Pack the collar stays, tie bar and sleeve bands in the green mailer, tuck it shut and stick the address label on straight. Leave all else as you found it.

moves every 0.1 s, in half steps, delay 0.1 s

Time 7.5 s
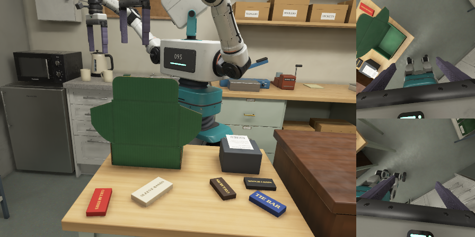C519 R401524568500600500431500572128e432478633 L459509493500600500431500572128e528463473

R466506526489512501500
R456512533487516502500e497534530
R448518540486518503500e497544535
R441526543485520501500e491558536
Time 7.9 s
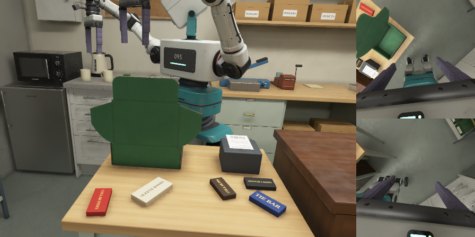C519 R392526574498600491439506579128e431485638 L459509493500600500431500572128e528463473

R438540545484520499500e488568533
R434554542483520497500e484578530
R434566533483520497500e478590522
R437578521485518496500
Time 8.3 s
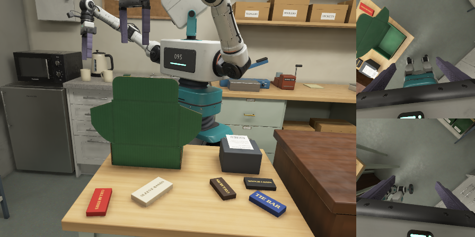C519 R378536583497597478452518586128e428500646 L459509494500600500431500572128e528463473

R439588504488516495500e470596497
R443596484490512494500e461590481
R449598461493506495500e458592465
R456596439496500496500e454584449
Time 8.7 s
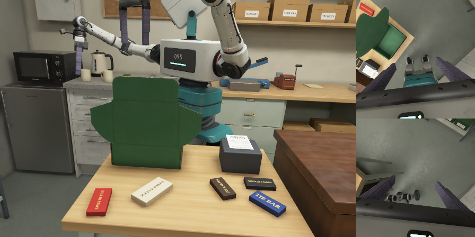C519 R365556582499595468462529588128e421521645 L459509494500600500431500572128e528463473

R461586419499496498500e453570434
R467574403504492503500e454558422
R474560390505488506500e456546413
R480542385507486510500e461530410
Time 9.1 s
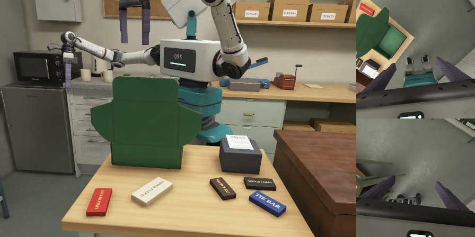C519 R357574563502595468458529586128e411538631 L459509493500600500431500572128e528463473

R486526384509486513500e465514408
R488512387510484515500e470500410
R492500394511484517500e476492413
R492490405510486520500e483488421
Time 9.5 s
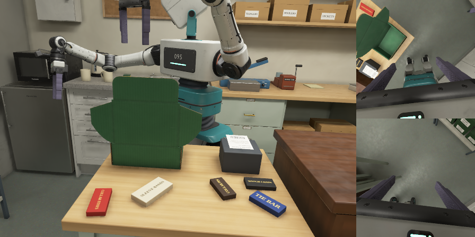C519 R354579538497597476446519582128e403541610 L459509493500600500431500572128e528463473

R495482415508488521500e489488429
R496480430507490519500e493484441
R497480445505492515500e495482455
R497482459504494512500e497484468
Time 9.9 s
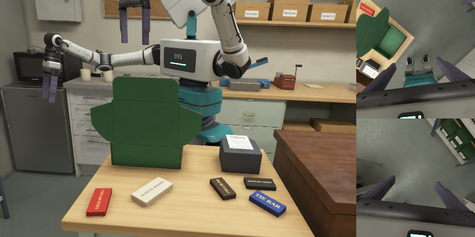C519 R354575521485597482437505577128e400538593 L459509493500600500431500572128e528463473

R500488473502494508500
R500494487
R500498496501500502500
hold
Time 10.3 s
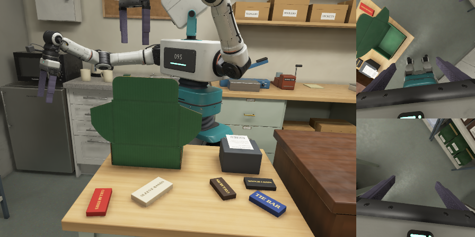C519 R353573516481597483434500575128e400536588 L459509493500600500431500572128e528463473

hold
L504502480
L509506455501500502460
L514508421501498506460
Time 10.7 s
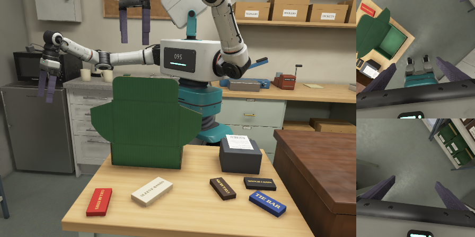C519 R353573516480597483435500576128e400536588 L460509491500600500431500572128e529463472

L518508394502496508460e548514444
R500500500 L521510382503494510500e553518442
L522510379502492513466e555522441
L521510377502492513500e552526447
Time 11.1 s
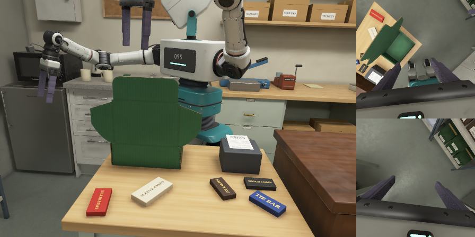C519 R353573516480597483435500576128e400536588 L464511467493600502429493570088e538466460

L522514379501492511500e544528453
L522518379500490509500e537530459
L523522381499492507500e530532462
L525530382500492504500e524532468
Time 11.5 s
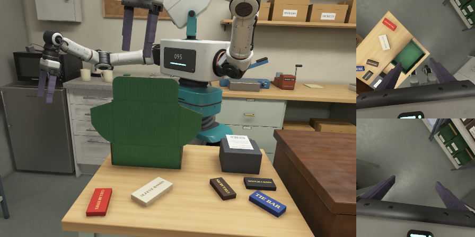C519 R353573516480597483435500576128e400536588 L469515441484599503425486565088e548473449

L528542387498492501500
L530558395497494499500
L531574406497494495500
L532588421498496492500e508536476
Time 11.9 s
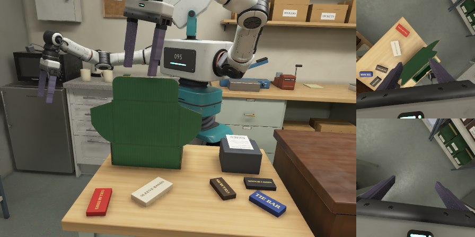C519 R353573516480597483435500576128e400536588 L475526416484599502422486561084e553481442

L530600435497498490500e507534479
L528610450496498488500e506538477
L526616462498498487500e504540478
L524618472498500487500e503542479
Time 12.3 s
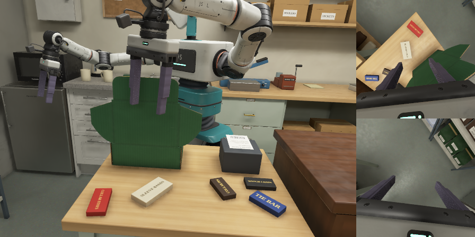C519 R353573516480597483435500576128e400536588 L482549403492600500420493560084e554489436

L525620478497502490500e508552476
L521618483499502494500e509556478
L518610487500502496500
L513586491
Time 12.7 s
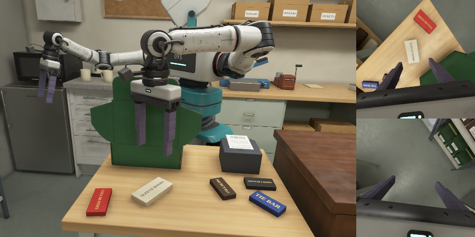C519 R353573516480597483435500576128e400536588 L487575399499600500420499561084e555500431

L507556496
L504526498
L502506499
hold
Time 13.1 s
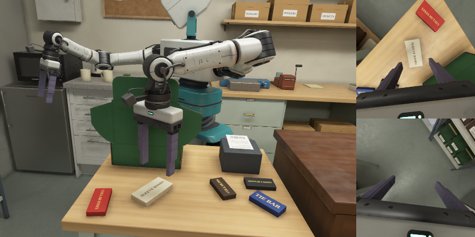C519 R353573516480597483435500576128e400536588 L488586398500600500421500561084e556506429

hold
L500518500
L502538499
L502554499e491516496
L501560497
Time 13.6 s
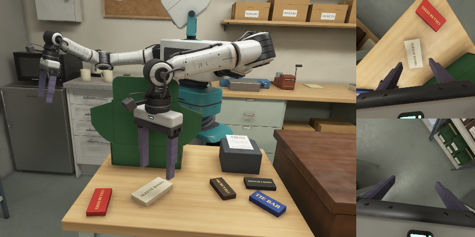C519 R353573516480597483435500576128e400536588 L489590398500600500421500561084e556508429

L502554499
L502540499e499530494
L500520500e500520496
L500506500500498500500e501512497
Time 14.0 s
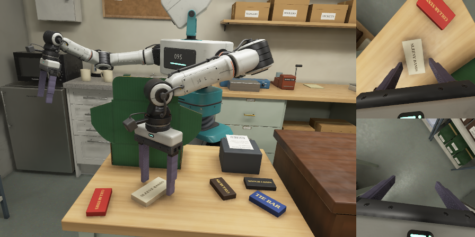C519 R353573516480597483435500576128e400536588 L489601397500600500421500561084e555513428

Le500500500
L500500500500500500466
L498498501
hold
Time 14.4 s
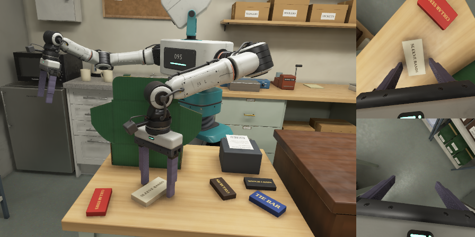C519 R353573516480597483435500576128e400536588 L489602397500600500420500560084e555514428

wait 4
L500500500500500500494
hold
hold
hold
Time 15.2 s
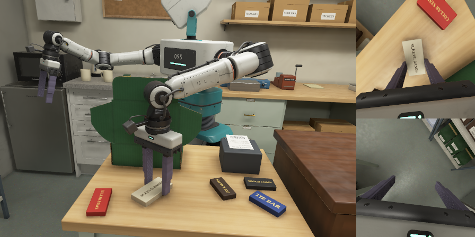C519 R353573516480597483435500576128e400536588 L489602397500600500420500560054e555514428

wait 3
L500480500
L502456499
L514428497500494500500
L530410494503486501500
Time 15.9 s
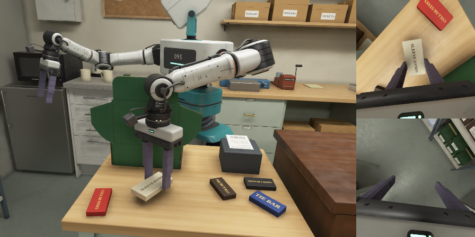C519 R353573516480597483435500576128e400536588 L489595397500600500420500560054e556512428

L544400494504482503500
L551396499503480501500e550464511
L555396508502480499500e550462515
L556396519502482499500e550468515
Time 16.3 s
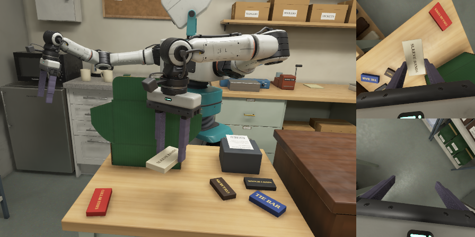C519 R353573516480597483435500576128e400536588 L499573397498600501412498548054e566505430

L556400532502482499500e554474518
L554406545504482498500e552478519
L552416563504484498500e550482519
L545426580502484499500
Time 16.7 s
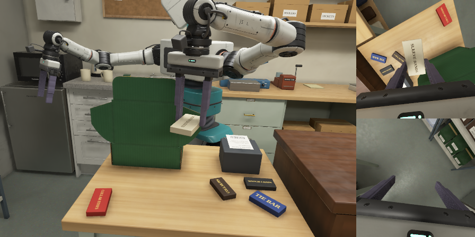C519 R353573516480597483435500576128e400536588 L511551405498600502407497536054e578499434

L537442596501484497500
L529458606501484497500
L517476614501484497500
L504494619501484497500e515486512
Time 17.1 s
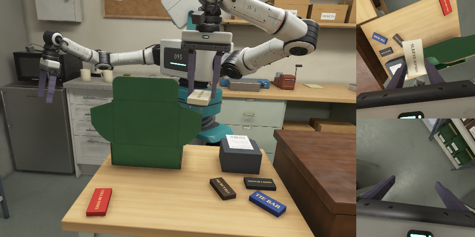C519 R353573516480597483435500576128e400536588 L519540426498600501403498524054e589498438

L486518615501482497500e497480508
L469540603501482497500e478478500
L450564579502486499500e459476494
L433580554502490499500
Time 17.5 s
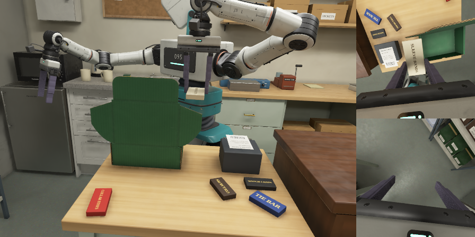C519 R353573516480597483435500576128e400536588 L515545449500600499401500511054e589494439

L425590524503492501500
L423594503501496502500
L426590486
L430582477e428510487
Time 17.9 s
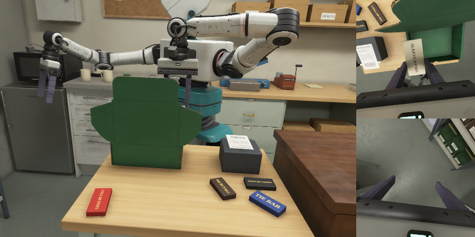C519 R353573516480597484435500576128e400536588 L499564453501600500400501507054e574491436

L443566475
L459548480
L477526489
hold
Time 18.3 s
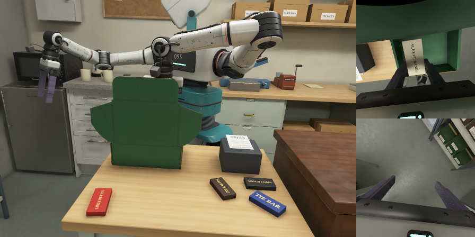C519 R353573516480597484435500576128e400536588 L489577448501600500400501506054e561494433

hold
hold
L502512499
L502528499
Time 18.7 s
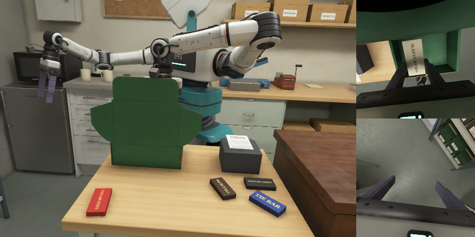C519 R353573516480597483435500576128e400536588 L488577448500600500400500507054e560494433

L502552499
L502568499
L502574499e485522492
L500570500
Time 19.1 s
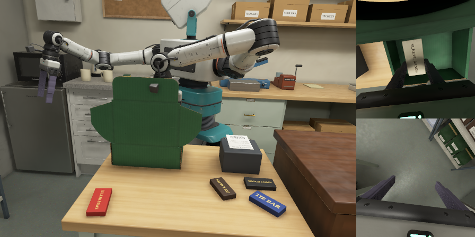C519 R353573516480597483435500576128e400536588 L489590448500600500400500507054e559499431

L501550502
L501532502e496524493
L500518500e501524493
L499510498500500500512e502518495
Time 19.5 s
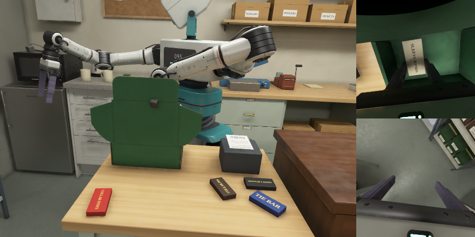C519 R353573516480597483435500576128e400536588 L489600448500600500400500507054e556504430

L500504500
L500502500
hold
hold
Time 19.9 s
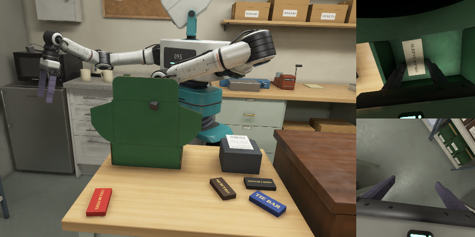C519 R353573516480597483435500576128e400536588 L489601448500600500400500507066e556506429

hold
R500506500500500500460 L500480500
R500512500500500500460 L500454500
R500514500498500501460 L500422500
R500514500 L501400502
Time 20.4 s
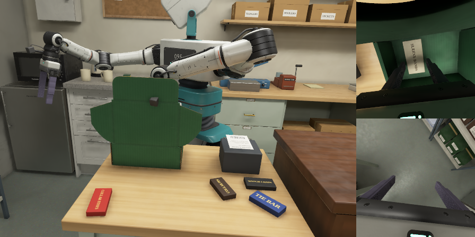C519 R353574516480597483435500576128e400536588 L489596448500600500400500507066e557504430

R501520502500500500466 L500402513e514458515
R500524500 L499418530502500499503
R500516500 L495434561
R500504500499500498500 L494448586
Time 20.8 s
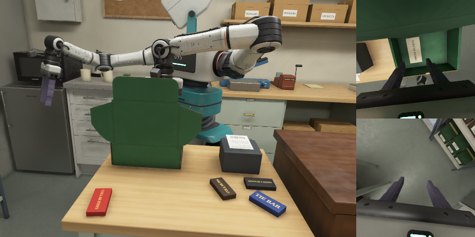C519 R353578516480597483435500576073e400539590 L489576451500600500400500507066e561496433

L497464578
L496478554500500500500
L497492526
hold
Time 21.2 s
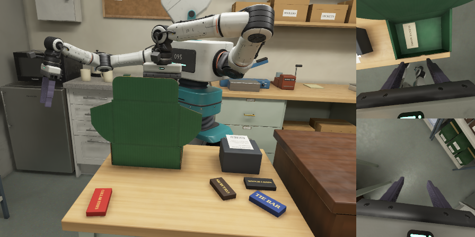C519 R353579516481597483435501576073e400539590 L488567467500600499400500507069e555490436

L500500500
hold
hold
hold
B500500502
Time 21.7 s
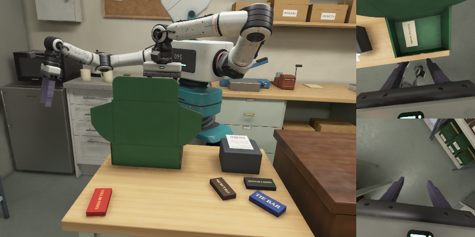C519 R353579516481597483435501576073e400539590 L487567467500600500400500507069e555489436

B501500509
B502500519
B503500529
R501500497 B504500539
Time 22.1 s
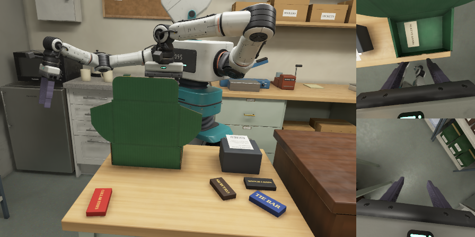C519 R354579511481597482433501574073e399539586 L490567466500600500400500504069e558490437

R501500497 L502500499 B505500547
R501500497 B506500555
B507501561
R501500497 B507501567
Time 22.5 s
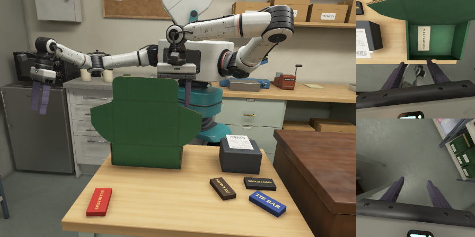C519 R361579485484597480423501564073e395539566 L501567460500600500401500490069e573490440

B508501572
B508500576
B508500578
R500500500500498500500 B508501579
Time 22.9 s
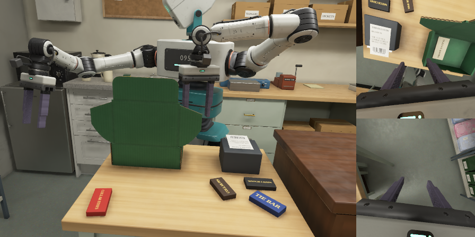C519 R379579447489597477411501545073e394539533 L521567454500600500405500468069e596490451

B509501578
L502500499 B509500577
B508500574
R499500503498500501500 B507501569
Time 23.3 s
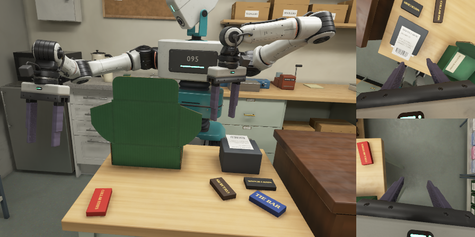C519 R407579411495597475402501522073e401539499 L544567452500600500416500446069e617490467

B507501564
B506500558
R497500499 B506500550
B505500542
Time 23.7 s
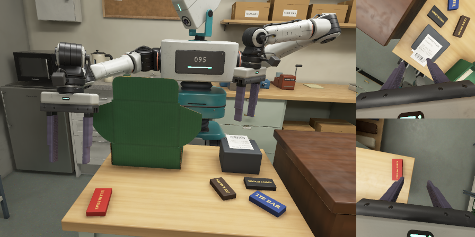C519 R437579388500597474400500502073e413539473 L562567455500600500428500431069e631490485

L498500501 B504500533
B502500524
R498500501 B501500514
R496500502500502500500 L497500499
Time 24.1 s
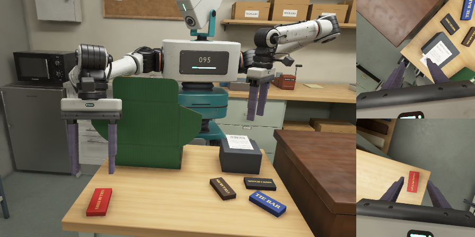C519 R454579378503597474400500491073e421539460 L571567458500600500436500423069e637490495

R496500502
hold
hold
hold
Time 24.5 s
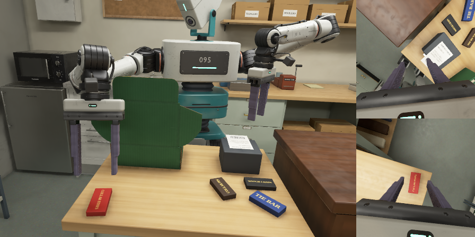C519 R454579378502597474400500491073e422539459 L572567458500600500436500423069e637490495

R500504500500504500500 L495502482
R499508498497508499500 L491506460496502497500
R499514498497512499500 L487512426490504494500
R499516498497512499500 L482516397483506488500
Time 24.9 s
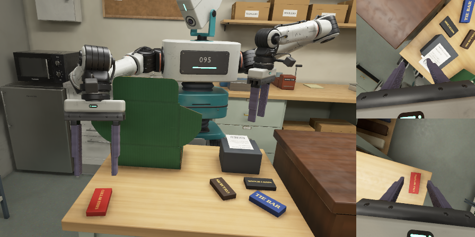C519 R454580378502596473400500494073e421539459 L571567454501600499436500423069e635490493

R499520498500502500500 L481516382478508484500e431494447
R497520499503492501500 L481518378477510480500e425496448
R500516500503490501500 L481520378476512479500e421504450
R503512501503490501500 L483522377475512477500e418512452
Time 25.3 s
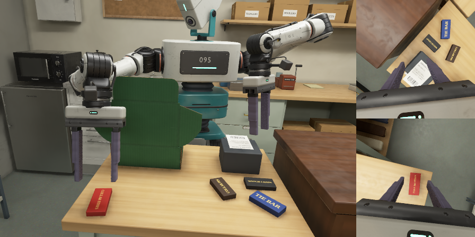C519 R454584377501596473400500496073e421541460 L567571430511598485431497427069e620490481

L482528379477512476500e414522454
R500502500500498500500 L482534384480510479500e415534456
L481542391485508483500e418548458
L481544400489506488500e424558465
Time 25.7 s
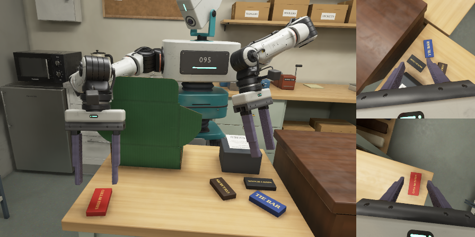C519 R454585377502597474400500492073e421541460 L563577404526592469425499434069e601495470

L485536425e441550476
L489524452
L495512478
L499504494
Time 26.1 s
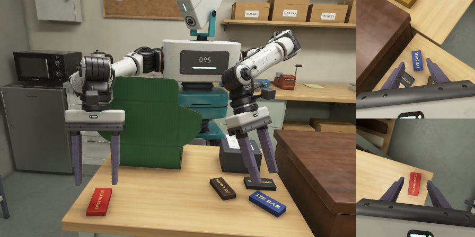C519 R454585377502597474400500492073e421541460 L559585387530589465424501435069e588506464

hold
hold
R499518498
R499538494
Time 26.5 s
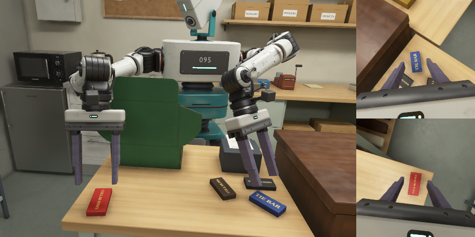C519 R454585377502597474400500491073e421541460 L559586386530589464423500436069e588506464

R500554491
R502558490
R501552493
R499538494
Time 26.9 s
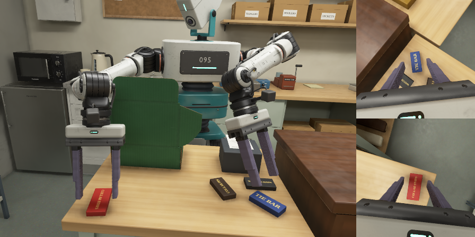C519 R454596376502597475400500491073e422545460 L559586386530588464423500436069e588506464

R498520496
hold
hold
R500500500500500500466
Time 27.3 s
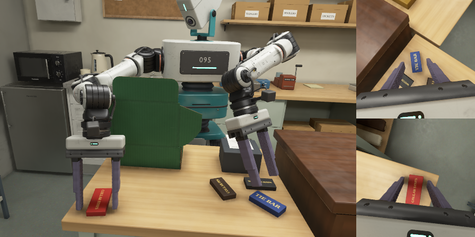C519 R454601375502597474400500491073e423547460 L559585386530588464423500436069e588506464

hold
hold
hold
hold
hold
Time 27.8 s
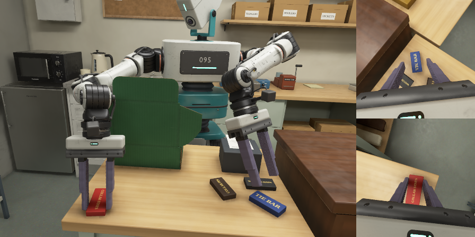C519 R454601375502597474400500491044e423547460 L559586386530588464423500436069e588506464

hold
R500498500500500500494
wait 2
R500500500
R500496500
R500480500
R501456502
